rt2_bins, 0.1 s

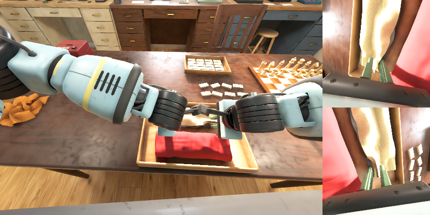R 448 -216 33, 45 -3 -89, 89 -8 45, 19. L 467 -36 32, 45 -5 -89, -89 9 -45, 19. Base. Head -3 52. Camera 224 -4 423, 61 -3 -79, -5 -100 0

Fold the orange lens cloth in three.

0 127 128 131 128 130 129 211 127 128 132 128 131 128 212 128 128 128 128 128
